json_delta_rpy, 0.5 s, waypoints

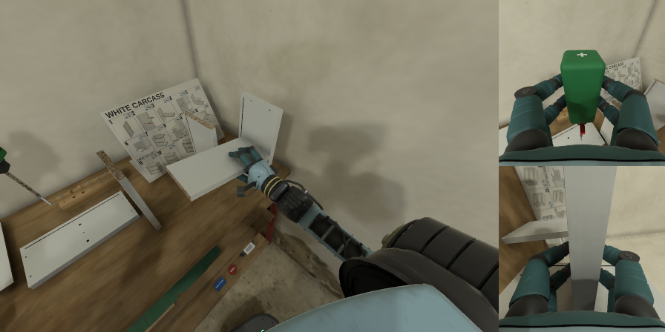R 507 -202 221, 97 22 0, 3 -10 99, 10, tips 19 -12 130, 19 14 130, -19 14 130, -19 -13 130. L 577 268 413, 97 -17 -18, -17 -99 0, 34, tips 19 24 130, 19 -26 131, -19 -26 131, -19 25 130. Base. Head -28 46. Camera 126 -39 610, 61 -33 -72, -47 -88 0

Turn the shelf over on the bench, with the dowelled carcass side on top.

{"right": {"position": {"x": -4.5, "y": 29.4, "z": 3.4}, "rotation": {"roll": -39.2, "pitch": -8.6, "yaw": 3.9}, "grip": 0.00, "thumb": {"thumb_x": -0.2, "thumb_y": 37.5, "thumb_z": -28.5}, "index": {"index_x": 0.0, "index_y": -49.0, "index_z": -50.0}, "middle": {"middle_x": 0.0, "middle_y": -50.0, "middle_z": -52.7}, "ring": {"ring_x": 0.0, "ring_y": 49.1, "ring_z": -53.0}}, "left": {"position": {"x": -1.0, "y": 0.1, "z": 0.8}, "grip": 0.17, "thumb": {"thumb_x": 0.0, "thumb_y": -38.3, "thumb_z": -19.3}, "index": {"index_x": 0.0, "index_y": 55.7, "index_z": -51.9}, "middle": {"middle_x": 0.0, "middle_y": 55.8, "middle_z": -50.9}, "ring": {"ring_x": 0.0, "ring_y": -54.4, "ring_z": -44.1}}, "base": {"forward": -0.1, "left": -0.1, "turn_left": 0.0}}
